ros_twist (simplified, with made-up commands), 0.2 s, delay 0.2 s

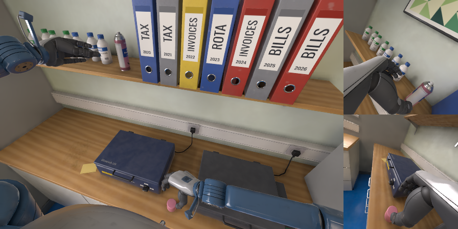R 425 169 143, -14 23 -96, 47 87 14, 79, tips 21 16 176, 30 116 178, 5 116 178, -18 117 173, -39 120 155. L 630 657 720, 84 -44 -32, -47 -88 0, 97, tips 21 -7 176, 30 -125 178, 6 -125 178, -18 -126 173, -39 -128 155. Head 24 39. Camera 134 40 924, 71 31 -63, 41 -91 0

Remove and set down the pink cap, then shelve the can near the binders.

finished: true
